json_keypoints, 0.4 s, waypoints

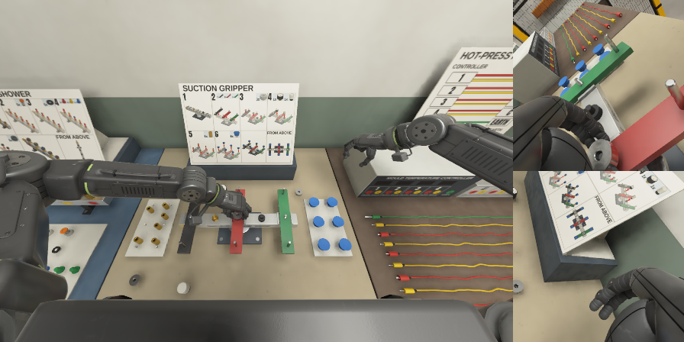R 509 -328 221, -1 0 -100, 77 64 0, 40, tips 13 13 105, 20 65 106, 5 65 105, -9 34 55, -18 33 50. L 356 62 118, 0 1 -100, -5 100 1, 23, tips 13 -23 104, 20 -58 105, 5 -59 104, -8 -35 48, -18 -34 43. Base. Head 0 52. Camera 130 0 649, 61 0 -79, 0 -100 0
{"right": {"points": [510.1, -328.2, 341.0, 486.5, -347.0, 221.1, 532.3, -308.6, 221.0], "thumb": [12.6, 12.8, 104.5], "index": [20.1, 65.5, 105.5], "middle": [5.5, 65.0, 104.9], "ring": [-8.5, 34.2, 55.4], "little": [-17.7, 33.3, 49.9]}, "left": {"points": [355.5, 61.1, 237.6, 354.7, 83.7, 117.9, 357.0, 41.0, 117.4], "thumb": [13.4, -23.1, 104.1], "index": [20.1, -58.2, 104.9], "middle": [5.0, -58.8, 104.5], "ring": [-8.4, -35.1, 47.5], "little": [-18.0, -34.4, 42.9]}, "base": [0.0, 0.0, 0.000], "head": [-0.002, 0.909]}

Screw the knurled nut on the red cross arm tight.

{"right": {"points": [509.2, -328.9, 341.4, 485.8, -347.6, 221.4, 531.6, -309.1, 221.4], "index": [20.1, 65.6, 105.5], "middle": [5.4, 65.1, 104.9], "ring": [-8.6, 34.4, 55.5], "little": [-17.4, 33.3, 50.1]}, "left": {"points": [357.5, 60.9, 239.6, 368.7, 69.4, 119.6, 347.3, 51.6, 119.6], "thumb": [14.0, -32.4, 101.8], "index": [19.1, -54.3, 104.1], "middle": [4.9, -54.7, 103.7], "ring": [-8.9, -35.5, 47.2], "little": [-17.8, -34.3, 42.8]}, "head": [0.001, 0.907]}
